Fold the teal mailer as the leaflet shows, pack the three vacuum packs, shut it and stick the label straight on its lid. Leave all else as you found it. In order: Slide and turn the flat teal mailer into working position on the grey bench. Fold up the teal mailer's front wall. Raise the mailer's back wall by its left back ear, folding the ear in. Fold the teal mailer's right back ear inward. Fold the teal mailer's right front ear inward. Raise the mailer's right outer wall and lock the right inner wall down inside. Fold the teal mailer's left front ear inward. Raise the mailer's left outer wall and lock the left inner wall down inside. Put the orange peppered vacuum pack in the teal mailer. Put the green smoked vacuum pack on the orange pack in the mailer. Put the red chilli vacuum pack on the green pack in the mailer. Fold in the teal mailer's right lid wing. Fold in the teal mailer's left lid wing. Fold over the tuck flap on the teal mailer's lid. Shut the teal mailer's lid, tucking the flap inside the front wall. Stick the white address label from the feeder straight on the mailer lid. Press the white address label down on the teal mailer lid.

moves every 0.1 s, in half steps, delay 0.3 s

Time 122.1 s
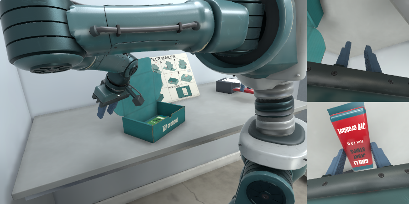C519 R620591529485599500420489440055e651473495 L452566409455581538436500423030e465501317

R416476457483470512500
R415476459483470512500
R415474459485468513500
R415474459487468511500
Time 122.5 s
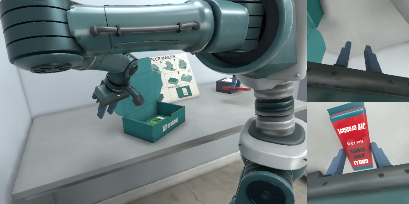C519 R601585520479596483437473427055e650475496 L452566409455581538436500423030e465501317

R418476457492468508500
R419476460498466508500
R421476460502464509500
R421476460502464509500
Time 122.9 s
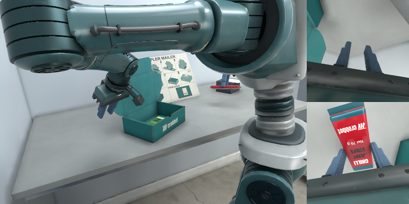C519 R583579511477592469459462417055e649482501 L452565409455581538436500423030e465501317

R419476460500464508500
R419478460500464508500
R419482460500466508500
R420486458500466508500
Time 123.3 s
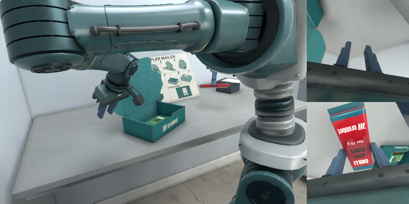C519 R566574502481591464485461409055e644494508 L452565409455581538436500423030e465501317

R418490455502466509500
R418494455502466509500
R420496456508466508500
R422500456513468507500e403562511
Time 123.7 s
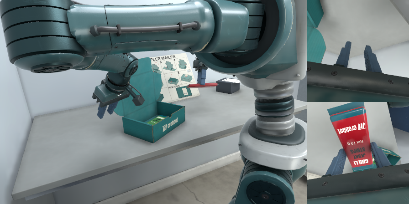C519 R548571493486591460512462408055e631514515 L452565409455581538436500423030e465501317

R424504455517468508500e398548506
R424508455517468506500
R424508455517470506500
R424508455517470508500
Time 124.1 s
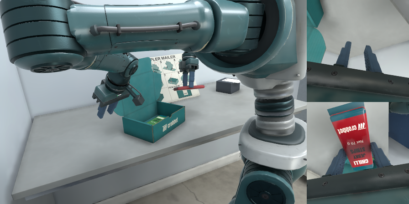C519 R531571484490593465537471412055e610528517 L452566409455581538436500423030e465501317

R424510455518470509500
R424510455519468507500
R424512455517468506500
R428518456517470508500
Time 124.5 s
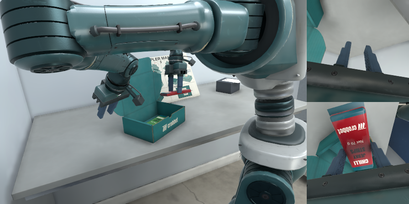C519 R515573474492597476558484420055e587535515 L452565409454581538436500423030e465501317

R436532460515474508500
R444542466511478505500
R467532482507488504500
hold
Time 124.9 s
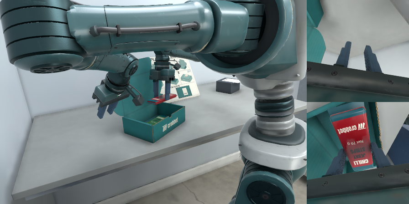C519 R499577464492599486575497434055e569537507 L452565409455581538436500423030e465501317

R500500500
hold
R500504500
R500524500
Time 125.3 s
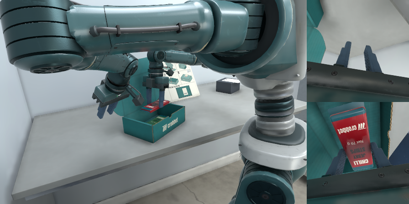C519 R495581462491599489579501438055e565538505 L452565409455581538436500423030e465501317

R502544499
R500554498
R500554500
R500548498
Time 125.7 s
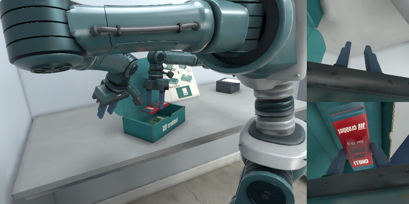C519 R495586462491599489578500438055e566540504 L452566409455581538436500423030e465501317

R500536500500500500519
R500520500
hold
hold
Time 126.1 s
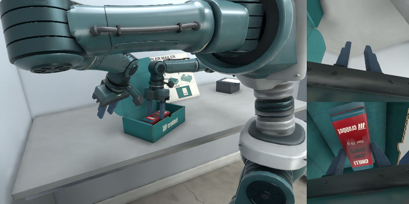C519 R495597461491599489579500438059e567544502 L452566409455581538436500423030e465501317

hold
hold
R503458505 L514508512496514499505
R508416510500500500460 L526514521490528500500
R519402523493500504460 L531518524488534499500
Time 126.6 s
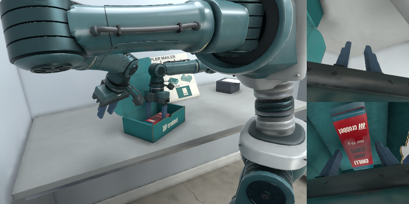C519 R495597461491599489579500438074e567545502 L452566409455581538436500423030e465501317

R529412534486500509460e547464542 L533518525488536499500
R539422544483500512460 L533518525488536499500
R543428552483500512460 L533516525488534499500
R548436557483500512464 L533514525488534499500
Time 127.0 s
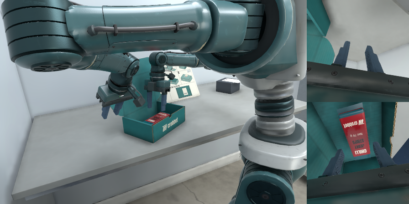C519 R498581465489598486578500438056e572538509 L457569413463584540422495438035e463501322

R549438559483500512500 L534514523488534499500
R551440560483500512500 L536514523488534497500e490486535
R549442559483500512500 L536514523488534497500e490482541
R549442561483500512500 L536512523490534500500
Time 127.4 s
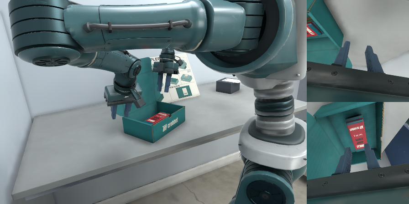C519 R507566476479594473578499438020e590531516 L464572419474588540408491461035e460499329

R550442564483500510500 L536512521488534499500
R548446567483500512500 L536510521488534499500
R538454573483500512500 L538506522488534499500
R514478579483500512500 L538506520488534499500
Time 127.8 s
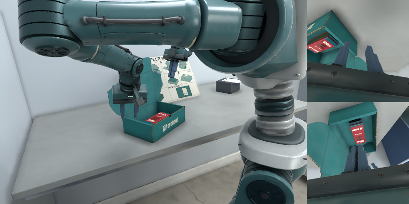C519 R518553490471587461578499438003e609524519 L472575424485592537401490486035e459497338

R488508582483500512500 L538506520488534497500
R463538569483500512500 L539504518488534497500
R446556553483500512500 L539502518490534500500
R439566541483500512500 L539502518490534500500e504488550
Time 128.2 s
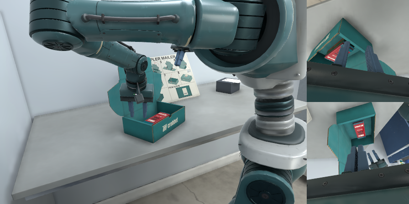C519 R524546506463578450578498438003e615522518 L481577428495595531401490513035e458495348

R436570536485502511500 L539504516488534499500
R434572525485502511500 L539504516488534499500
R437568514487500509500 L539508518488534499500
R460544503492500506500 L537522515490532498500
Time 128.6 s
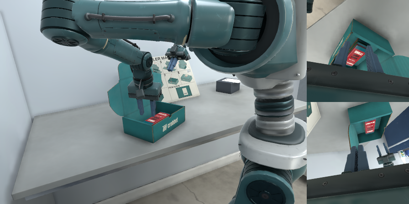C519 R513557518456567440579496438003e602531517 L489577432503597523408494539035e459493359

R486516499 L534530512490526498500
R498502500 L521520507494514499500
hold
hold
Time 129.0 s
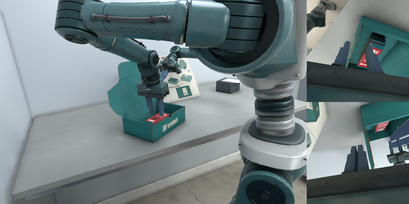C519 R502569520452559435579496438003e592536515 L497581436509599513420499560035e460496370

hold
L500500500
hold
R496502491 L501518502
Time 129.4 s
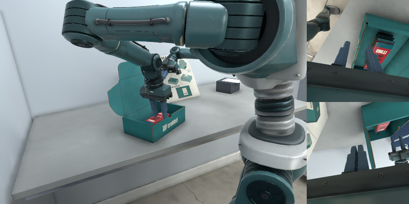C519 R502569520452560436579496438003e592536515 L499583436509599511423500563035e461497371

R488502472e508500500 L502548507
R487504470 L500562508500500500477
R494502484500502500500 L501556504
R502500490 L500538502502500500466e505518514
R508498483 L500516500e504504509
